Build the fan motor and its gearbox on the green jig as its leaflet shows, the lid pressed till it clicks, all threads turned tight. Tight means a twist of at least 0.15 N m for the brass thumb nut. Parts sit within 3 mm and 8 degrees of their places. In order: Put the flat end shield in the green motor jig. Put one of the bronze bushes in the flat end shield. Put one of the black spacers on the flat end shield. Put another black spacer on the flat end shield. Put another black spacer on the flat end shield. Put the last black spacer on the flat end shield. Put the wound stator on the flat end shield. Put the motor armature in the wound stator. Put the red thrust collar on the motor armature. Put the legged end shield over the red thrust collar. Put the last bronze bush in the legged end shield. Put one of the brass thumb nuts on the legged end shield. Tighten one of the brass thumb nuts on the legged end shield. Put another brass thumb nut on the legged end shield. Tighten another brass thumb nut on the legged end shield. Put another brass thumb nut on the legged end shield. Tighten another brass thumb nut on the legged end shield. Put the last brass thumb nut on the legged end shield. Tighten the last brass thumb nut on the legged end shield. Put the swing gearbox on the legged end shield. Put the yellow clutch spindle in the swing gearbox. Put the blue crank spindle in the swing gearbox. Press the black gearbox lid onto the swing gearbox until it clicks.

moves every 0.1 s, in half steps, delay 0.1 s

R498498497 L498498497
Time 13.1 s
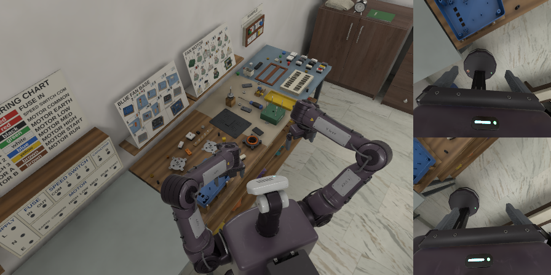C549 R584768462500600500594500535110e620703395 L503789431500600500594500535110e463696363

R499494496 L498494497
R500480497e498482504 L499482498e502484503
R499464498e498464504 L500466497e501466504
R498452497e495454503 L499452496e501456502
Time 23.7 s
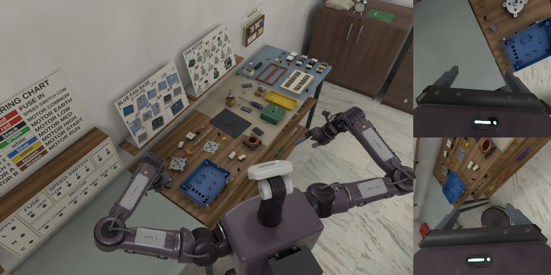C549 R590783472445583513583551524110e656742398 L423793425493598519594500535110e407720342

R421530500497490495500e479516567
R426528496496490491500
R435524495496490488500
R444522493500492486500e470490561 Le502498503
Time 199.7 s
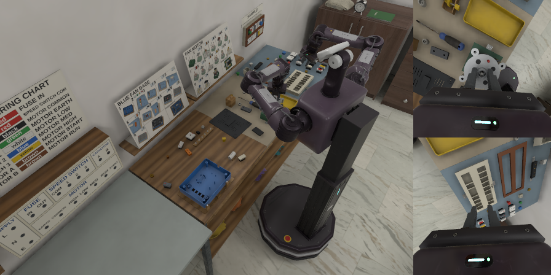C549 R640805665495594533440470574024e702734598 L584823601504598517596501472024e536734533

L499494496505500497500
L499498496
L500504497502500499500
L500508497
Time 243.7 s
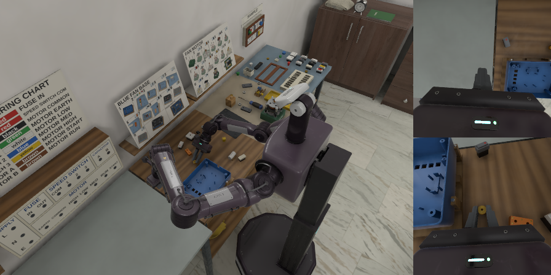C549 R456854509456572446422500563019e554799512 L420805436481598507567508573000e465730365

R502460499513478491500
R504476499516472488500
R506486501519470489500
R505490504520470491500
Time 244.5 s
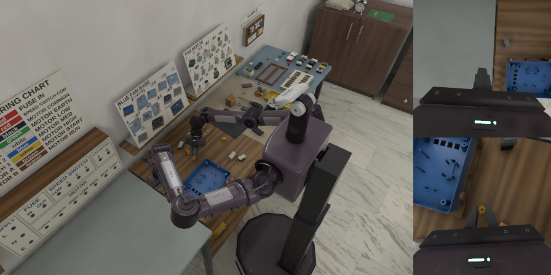C549 R456847510489590457403500524019e538775515 L420805436481598507567508573000e465730365

R500496500522470497500e485494476
R497496502522470499500e490502473
R498496504523472501500e493508473
R500498503523472501500e493504476
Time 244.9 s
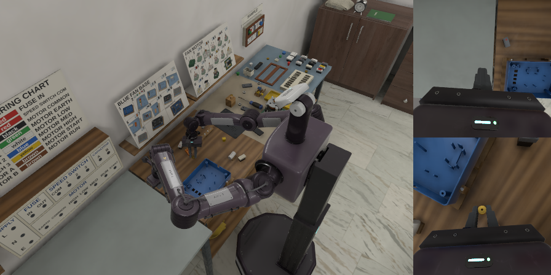C549 R454847510499596471400500502019e535775510 L420805436481598507567508573000e465730365

R497500502523470501500
R495498503522470504500
R496498505523470505500
R497500502522470507500
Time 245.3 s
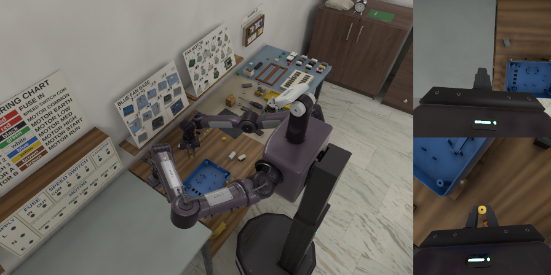C549 R452847511502599489402500479019e534775507 L420805436481598507567508573000e465730365

R494500502520470508500
R495500503520470508500
R493500505521470509500
R492500503520472511500
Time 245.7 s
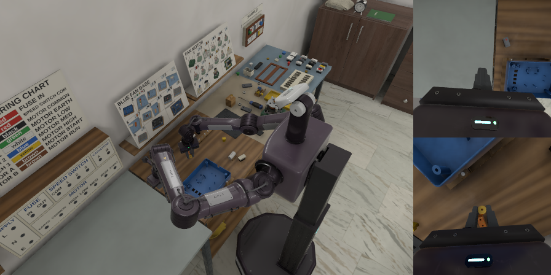C549 R450848512498600505410500457019e535777505 L420805436481598507567508573000e465730365

R492500503518470512500
R492500503516470513500
R491500501518470514500
R491498501518470514500
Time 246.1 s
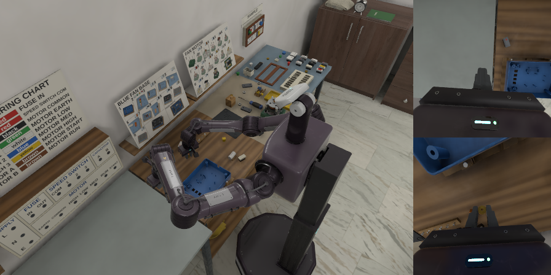C549 R447848513488598516420500439019e537781506 L420805436481598507567508573000e465730365

R490500500516470516500
R488500501514470517500
R488498501513470518500
R487498499513470518500
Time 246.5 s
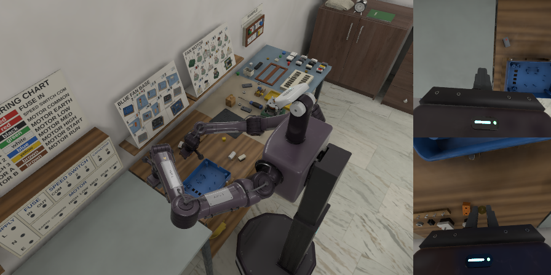C549 R444849513472593523436500423019e542786511 L420805436481598507567508573000e465730365

R489500498511470519500
R489498498509470520500
R489500498509470520500
R488500496509470520500
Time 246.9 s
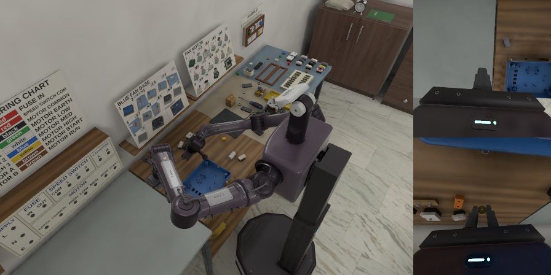C549 R440849512452585522458500409019e550789522 L420805436481598507567508573000e465730365

R488500496508472521500
R489500495505474521500
R492504496503476518500
R493506497503478515500
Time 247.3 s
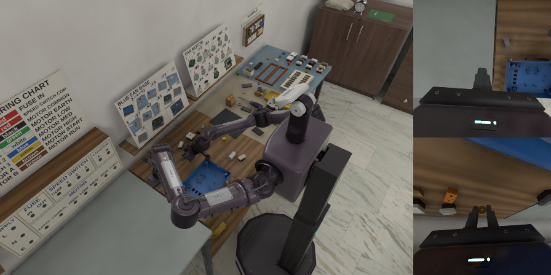C549 R437850511436576515478500403019e555788529 L420805436481598507567508573000e465730365

R496512498502484513500
R498518497500488510500
R500522500501494504500
R501518502501498502500
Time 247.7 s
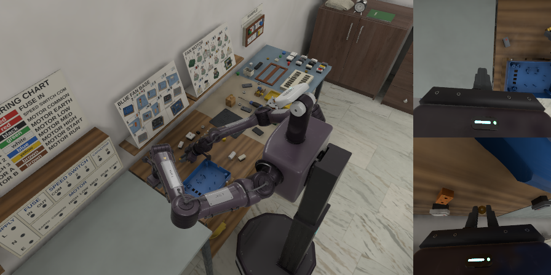C549 R436854511430571509487500401019e557789530 L420805436481598507567508573000e465730365

hold
hold
hold
R504500502
R503502500
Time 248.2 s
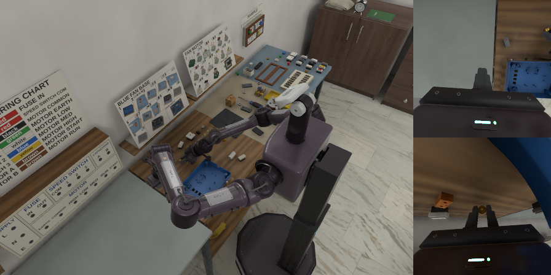C549 R436855511430571509487500401019e557789529 L420805436481598507567508573000e465730365

R503506500
R503508498
R504508499
R504508499
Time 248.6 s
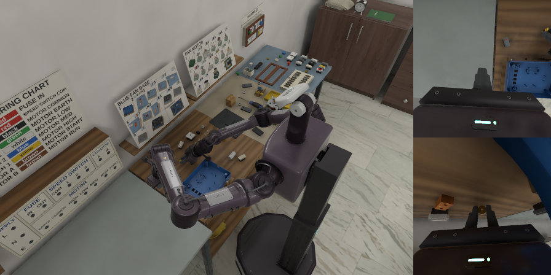C549 R436857511430571509487500401019e557789529 L420805436481598507567508573000e465730365

R503508500
hold
R503500500
hold
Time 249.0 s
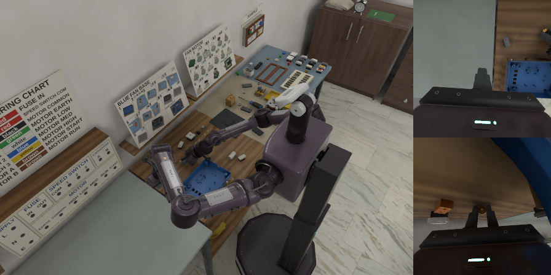C549 R436859511430571509487500401019e557790528 L420805436481598507567508573000e465730365

hold
R504498499500500500513
hold
R503498500
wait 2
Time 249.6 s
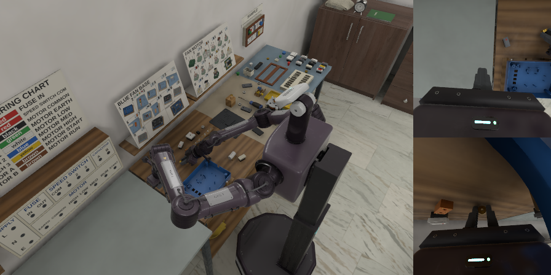C549 R436859511430571509487500401031e557790528 L420805436481598507567508573000e465730365

hold
R503496500
R503486500
R503470500
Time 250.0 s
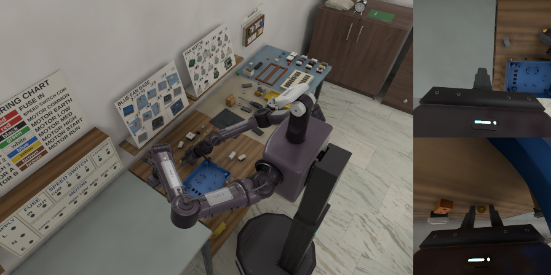C549 R436859511430571509487500401032e557790528 L420805436481598507567508573000e465730365

R510450507500502500500e510496515
R518434519500504500500
R536438541500512500500
R554450562498520501500
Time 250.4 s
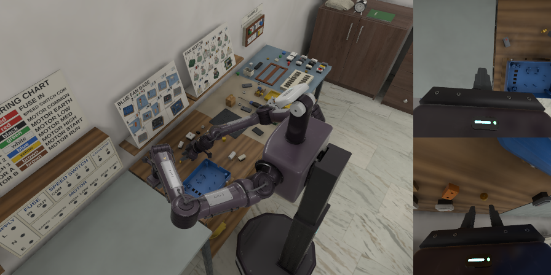C549 R440846515431571512483500402032e562788535 L420805436481598507567508573000e465730365

R568468575500524500500
R571480579500526500500
R571486579500528500500
R574486580500528500500
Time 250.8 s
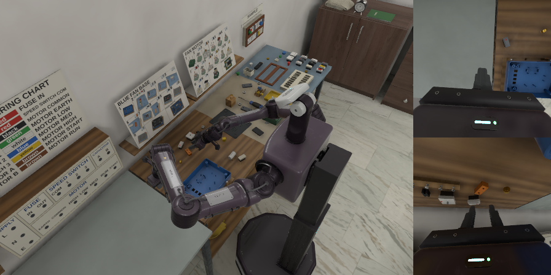C549 R455841532434571525464500407032e575788543 L420805436481598507567508573000e465730365

R574486580500526500500
R571484579500526500500
R569486576500526500500
R567486573500524500500
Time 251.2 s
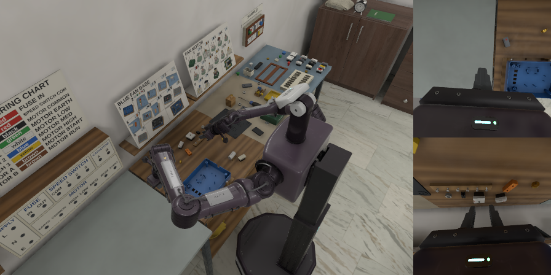C549 R469838547439571536448500414032e586786547 L420805436481598507567508573000e465730365

R557488560500516500500
R545490549500510500500
R532492534
R522496521502502499500
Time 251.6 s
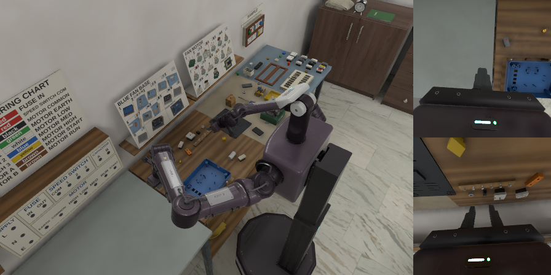C549 R480835559444571543439500421032e596784550 L420805436481598507567508573000e465730365

R513496511
R504498502500500500500
hold
hold
hold
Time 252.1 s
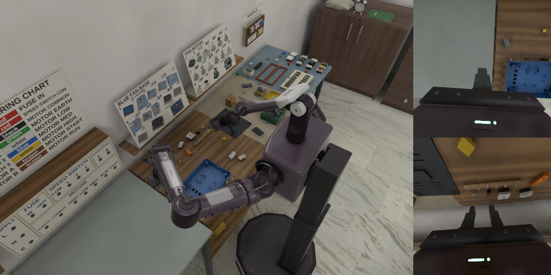C549 R482835561444571543439500421032e599783551 L420805436481598507567508573000e465730365

hold
B500500503
R503498500 B500502512
B501504526
B501507541
B501509553
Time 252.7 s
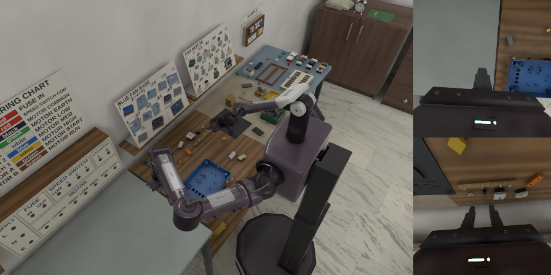C549 R474835555442571540443500418032e589783551 L420805427480598506563508577000e469730355

B502510562
B502511568
B501512572
B501512572
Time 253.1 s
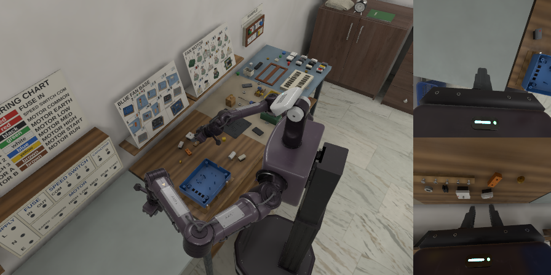C549 R452835533436571530458500409032e568783548 L419805397480598503550508586000e478730337

B502511569
B502510563
B501509554
B501507543
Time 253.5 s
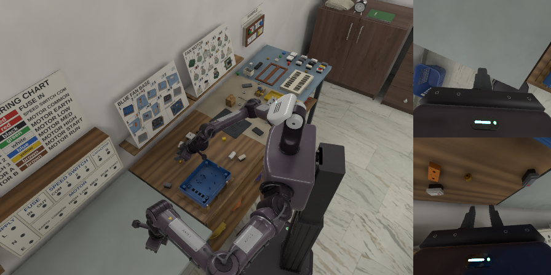C549 R428835497431571515480500402032e535783538 L427805357479598498528508596000e500730311

B501505530
B500502515
hold
hold
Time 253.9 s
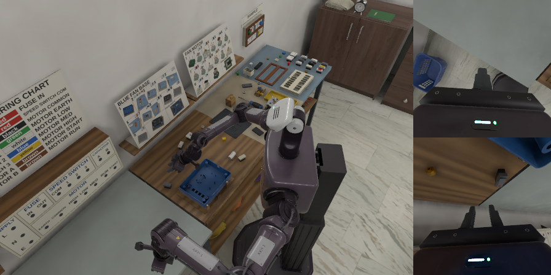C549 R422835483430571509487500401032e528783534 L432805344480598497521508597000e506730306

hold
hold
hold
hold
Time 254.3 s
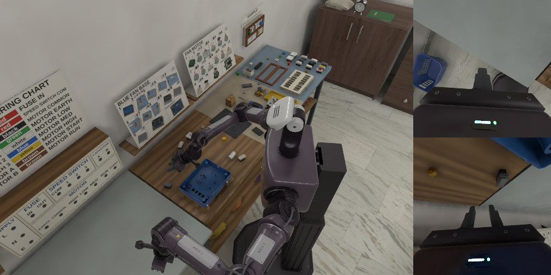C549 R422835484430571509487500401032e528783534 L432805345480598496521508597000e506730306

hold
hold
R506500515499500496500
R508504529499500491500
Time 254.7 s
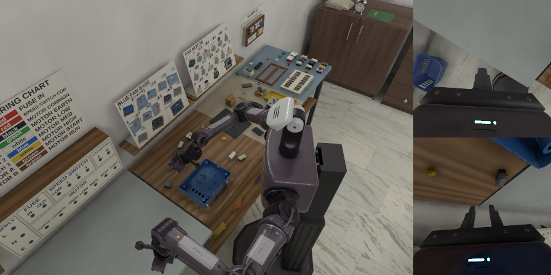C549 R422835484430571509487500401032e528783534 L432805345480598496521508597000e506730306

R511508536497500482500
R515508538496500473500
R518506539496500466500
R519508541496500463500
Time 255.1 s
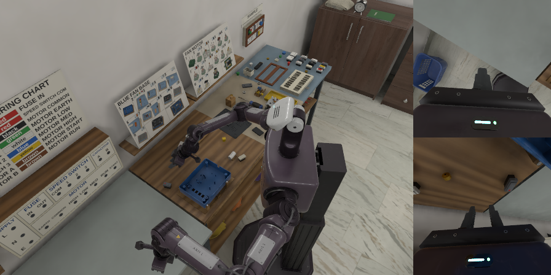C549 R425837494445583507487500401032e526782534 L432805345480598496521508597000e506730306

R519508541497502461500
R521508539497502461500e449472477
R521506539495500462500e447454481
R521504539495500462500e446446479
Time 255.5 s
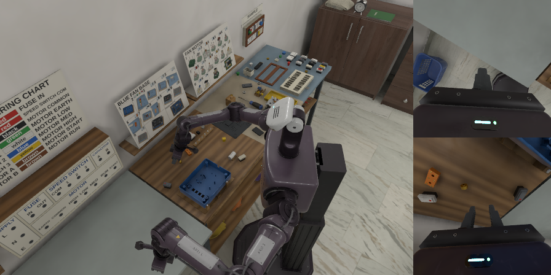C549 R429839501468595504487500401032e519778531 L432805345480598496521508597000e506730306

R521504537496500463500e447436477
R519506533497500468500e447428474
R514512534497500475500e455446471
R511524529499500481500e466478465
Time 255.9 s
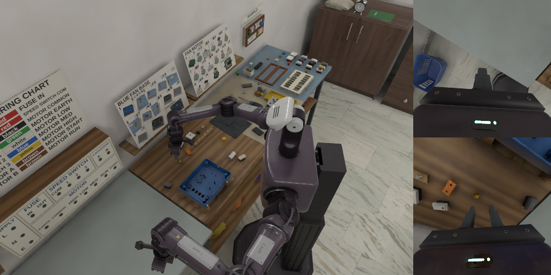C549 R433842510495600500486500401032e507762526 L432805345480598496521508597000e506730306

R509528516500500490500e479496473
R505522504e488502484
R504512502500500500500e492502489
R504504499
